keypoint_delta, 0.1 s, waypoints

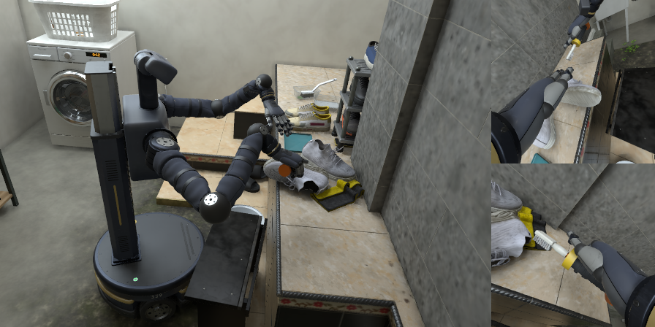R 217 732 1091, 20 98 -6, 97 -21 -13, 0, tips 65 96 78, 21 42 88, 5 38 83, -11 38 76, -29 41 67. L 145 707 1407, -4 98 -19, -53 14 83, 30, tips 55 -104 74, 27 -143 97, 4 -154 102, -18 -145 98, -40 -123 85. Base. Camera 1564, 3 53 85, 100 -6 0

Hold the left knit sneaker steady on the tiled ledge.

R533514535491501517491503518t499499502i500499495m500500493r500500497l500500499 L530549468506501532504508519t500500500i500501502m500500500r500500500l500500500 B500500500
